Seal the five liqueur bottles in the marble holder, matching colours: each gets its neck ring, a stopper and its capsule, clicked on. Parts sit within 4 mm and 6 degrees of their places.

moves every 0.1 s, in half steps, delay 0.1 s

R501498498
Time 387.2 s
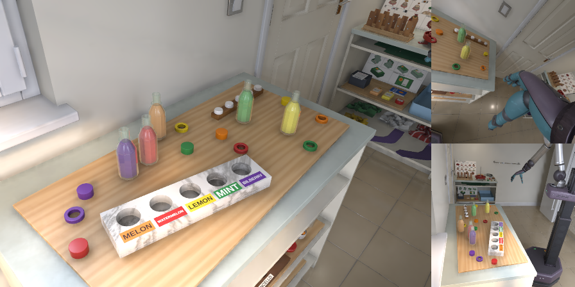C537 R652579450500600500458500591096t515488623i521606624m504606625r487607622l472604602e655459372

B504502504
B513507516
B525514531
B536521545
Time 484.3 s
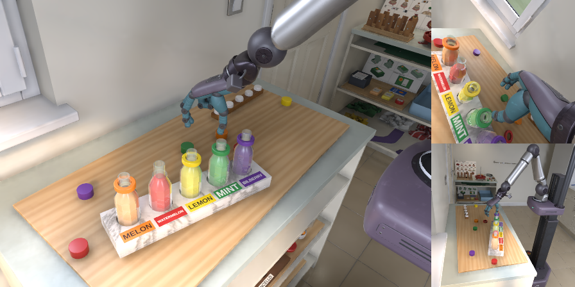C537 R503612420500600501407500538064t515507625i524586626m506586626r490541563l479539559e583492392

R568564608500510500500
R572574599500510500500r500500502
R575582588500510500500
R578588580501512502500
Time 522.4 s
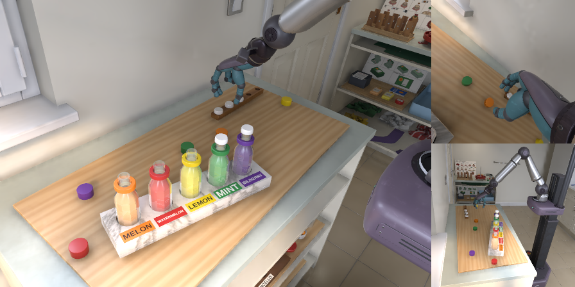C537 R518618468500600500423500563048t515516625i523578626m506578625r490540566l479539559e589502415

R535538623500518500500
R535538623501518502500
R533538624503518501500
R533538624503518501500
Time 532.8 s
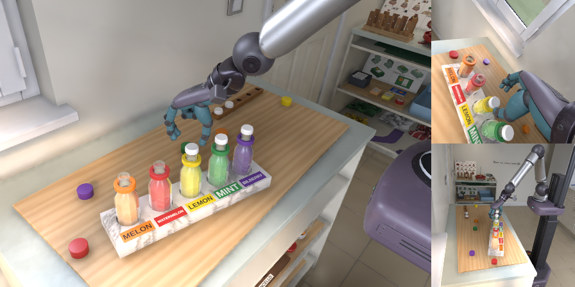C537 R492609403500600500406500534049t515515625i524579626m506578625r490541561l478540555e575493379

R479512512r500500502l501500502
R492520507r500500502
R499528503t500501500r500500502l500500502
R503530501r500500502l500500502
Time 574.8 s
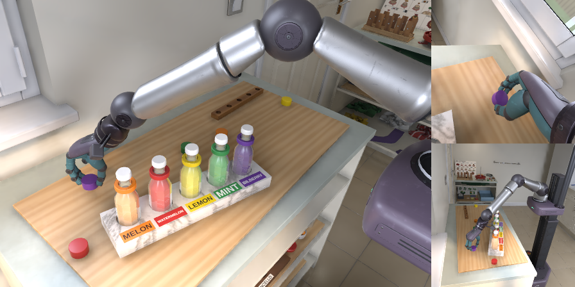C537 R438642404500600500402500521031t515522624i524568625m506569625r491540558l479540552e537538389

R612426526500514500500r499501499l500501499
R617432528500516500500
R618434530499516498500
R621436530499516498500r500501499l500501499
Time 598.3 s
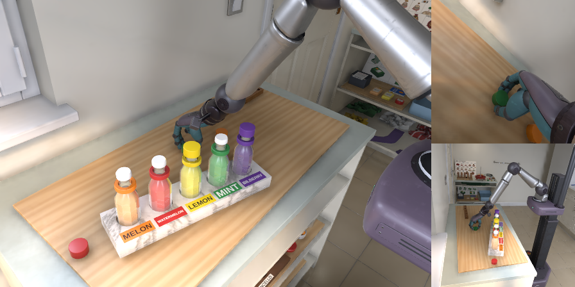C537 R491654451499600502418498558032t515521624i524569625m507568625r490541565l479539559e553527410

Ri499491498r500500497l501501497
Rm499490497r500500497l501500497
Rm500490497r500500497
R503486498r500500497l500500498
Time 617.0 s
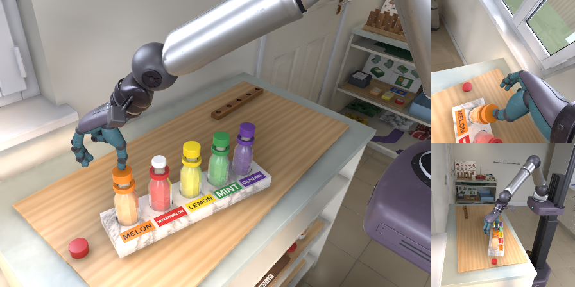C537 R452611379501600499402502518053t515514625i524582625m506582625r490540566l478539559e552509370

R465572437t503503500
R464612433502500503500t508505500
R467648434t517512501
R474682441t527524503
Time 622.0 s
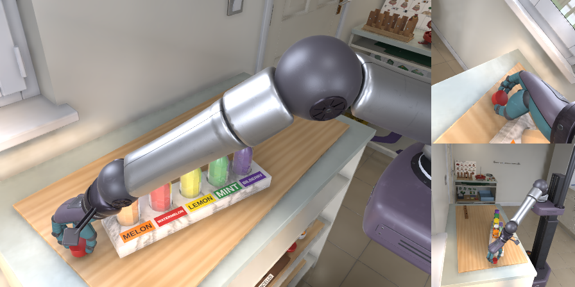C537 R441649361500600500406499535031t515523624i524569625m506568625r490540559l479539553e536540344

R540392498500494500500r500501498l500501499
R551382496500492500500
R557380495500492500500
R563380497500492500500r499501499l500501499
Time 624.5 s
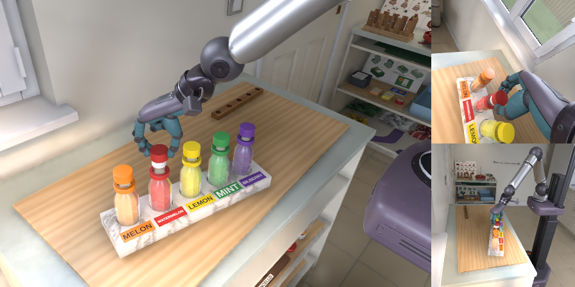C537 R479610389500600500402500517031t515523624i524569625m506568625r490542556l478542551e569496378

R503512501
R503512498t500519495r500501500
R503514498
R504512500
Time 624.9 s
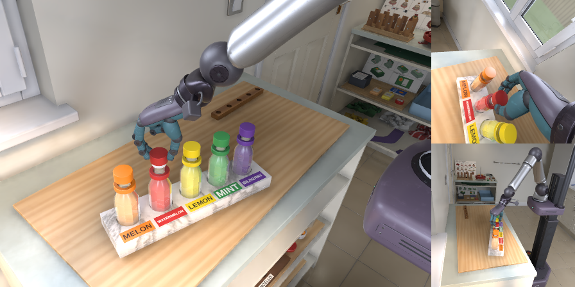C537 R479612389500600500402500517031t514523624i524569625m506568625r490543556l478542551e568497378

R503512501
R503512501
R503510501
hold
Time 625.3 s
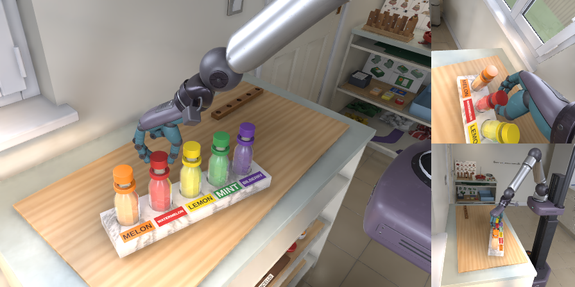C537 R479614389500600500402500517031t514523624i524569625m506569625r490543556l478542551e566498378

R504502500
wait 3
R503500501
hold
R503502501
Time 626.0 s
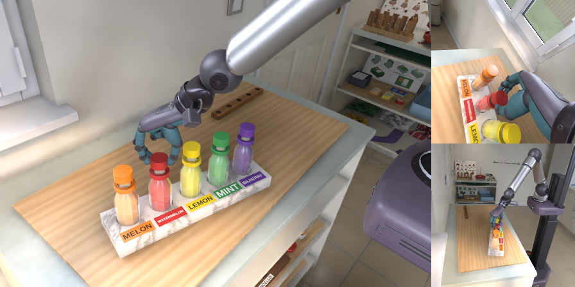C537 R479615389500600500402500517031t514523624i524568625m506568625r490543556l478542551e566498378

Rt502519495i498490497
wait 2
R503500501t501511498i499495499m500495499
R504498500t500501500i500499500m500499500
R504494500t500498500i500502500m500502500
R504488500t500496500i500504500m500504500
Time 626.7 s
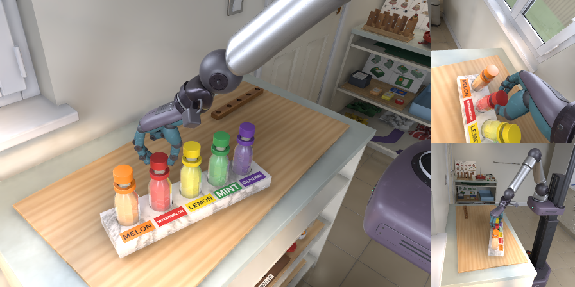C537 R479615389500600500402500517033t514521624i523569625m506569625r490543556l478542551e566498378

R503474501t500492500i500510500m500510500r500499502l500499501
R501460502t500489500i500513500m500513500r500497503l500498504
R489462504t501493500i500509500m500509500r500498506l501497504
R477474508r500499504l501499505
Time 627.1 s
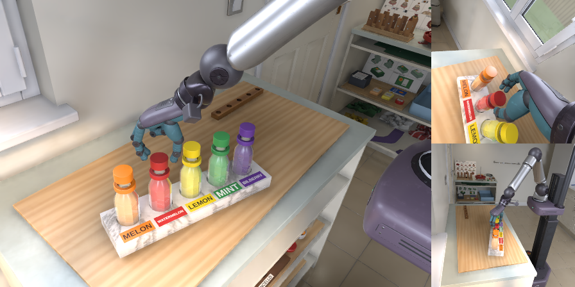C537 R479611390500600500402500517054t514512624i523581625m506581625r490541558l478540553e569496378

R463490512r500500503
R459498512r500500502l500500503
R465504511r500500502
R476510507r500500502l500500502
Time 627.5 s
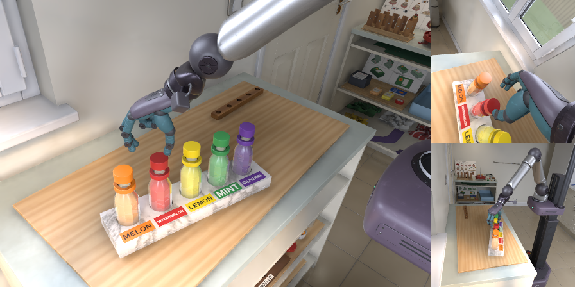C537 R472609391500600500402500517057t515511624i523582625m506582625r490540563l478539557e565499379

R489524504r500500502
R497534502r500500502
R503538501l501500501
R507544501t500503500r500500501
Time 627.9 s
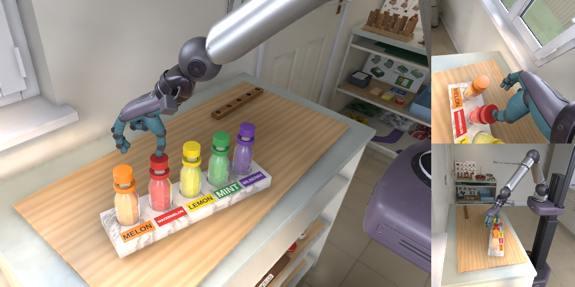C537 R469611392500600500402500517059t515508624i523582625m506582625r490540565l478539559e562501380

R507546501
Rt500505501
Rt500506501
Rt501507501
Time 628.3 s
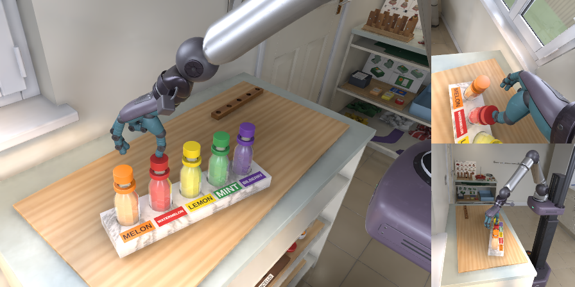C537 R469612392502600499402502518060t515507623i523582625m506582625r490540566l479539560e561502381

Rt501508502
Rt501508502
R509528500t501498502i500509500m500510500
R509508500t501496502
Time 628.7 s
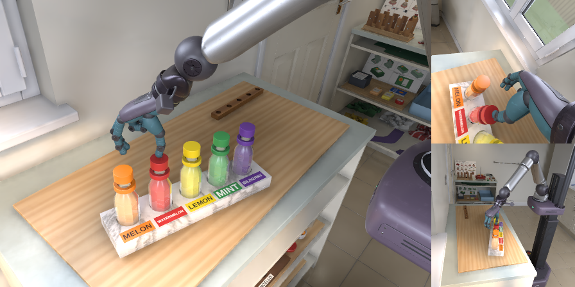C537 R469612392503600499402503518059t515508624i523583625m506582625r490540566l479539560e561502381

R507478501t501495501
R509444500t501495500
R513412495t501496499
R527396482t500498499
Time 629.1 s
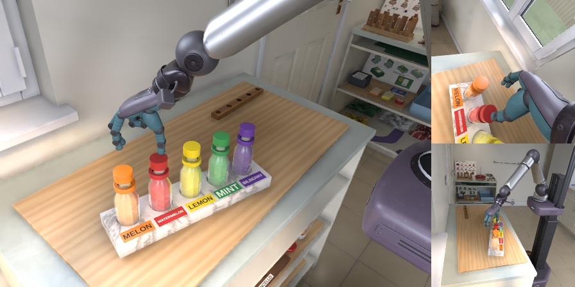C537 R469607392501600500402501517073t515503625i523591625m506592625r490540566l479539560e564500380

R545406465
R567422444
R583440428
R595456416
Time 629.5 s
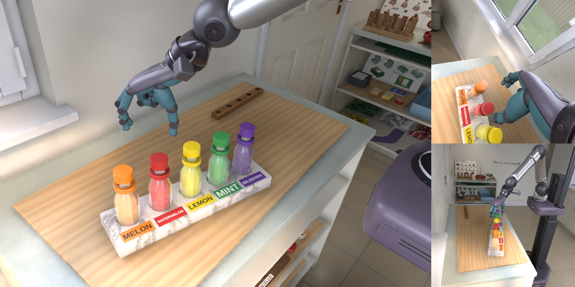C537 R479591384500600500402500517075t516502625i523591625m506592625r490540566l479539560e580490372

R596470418
R590482424
R574490440
R553496456
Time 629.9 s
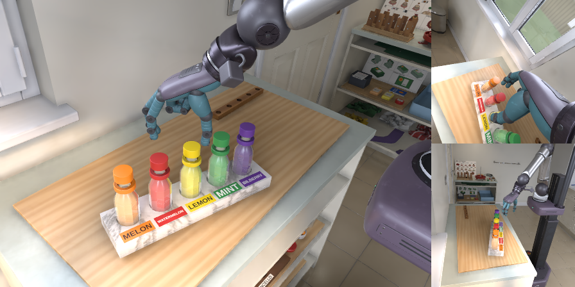C537 R494587370499600500402499517075t516502625i523591625m506592625r490540566l479539560e595484365

R534498474
hold
hold
hold
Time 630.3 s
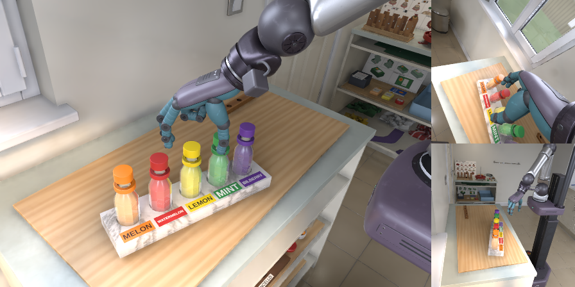C537 R498586367500600500402500518075t516502625i523591625m506592625r490540566l479539560e598484364

R502500499
hold
hold
hold
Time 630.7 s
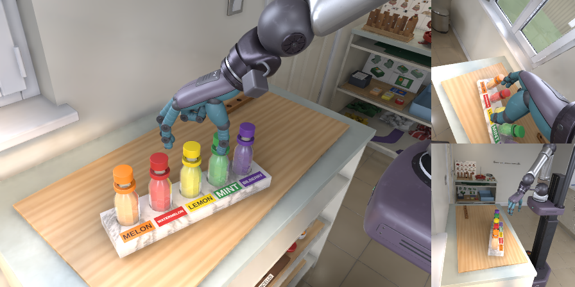C537 R498587367500600500402500517075t516502625i523591625m506592625r490540566l479539560e598484364

hold
hold
hold
hold
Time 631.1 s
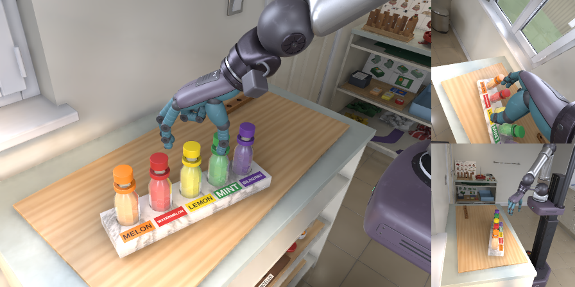C537 R498587367500600500402500517075t516502625i523591625m506592625r490540566l479539560e598484364

done
